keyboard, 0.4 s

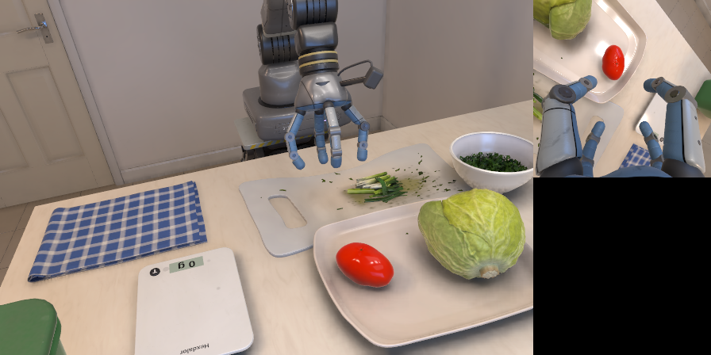R 60 327 557, 3 89 -45, -99 -3 -11, 81, tips 0 -50 124, 45 0 124, 0 45 124, -45 0 124. Camera 521, -6 53 84, 99 11 0

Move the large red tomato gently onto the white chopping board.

> d26 f50 s32 i1 e2 l3 z18 thumb 0 -19 -1 index 31 0 2 middle 0 31 2 ring -31 0 2
